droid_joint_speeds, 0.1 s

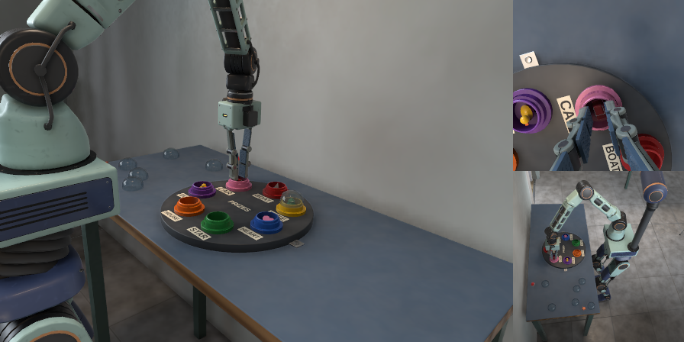R joints 8 41 22 106 -24 38 -61, 508 75 64, 0 0 -100, 100 -2 0, 20. Torso joints 416. Base. Camera -154 -673 412, 66 68 -33, 73 -69 4

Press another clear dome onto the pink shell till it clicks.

[0.00, 0.00, 0.00, 0.00, 0.00, 0.00, 0.00, 0.81, 0.000, 0.000, 0.000, 0.00]
